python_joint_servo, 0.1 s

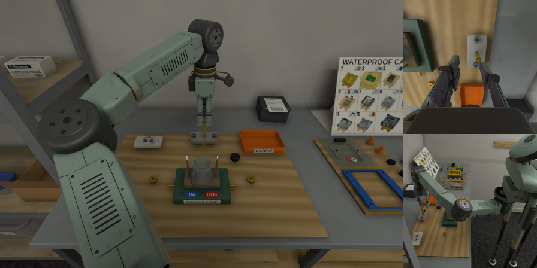R joints -43 107 77 83 75 105 46, 773 -10 1002, 1 0 -100, 100 0 1, 40. Torso joints 617. Base. Head 0 39. Camera 242 0 1357, 78 0 -63, 0 -100 0
arm.servo_j([-0.747, 1.865, 1.337, 1.452, 1.303, 1.825, 0.801])
arm.gripper.move(0.040)
torso.move(0.617)
base.move(0.000, 0.000, 0.000)
head.move(-0.001, 0.681)

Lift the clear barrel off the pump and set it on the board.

arm.servo_j([-0.853, 1.882, 1.269, 1.628, 1.234, 1.838, 0.705])
arm.gripper.move(0.066)
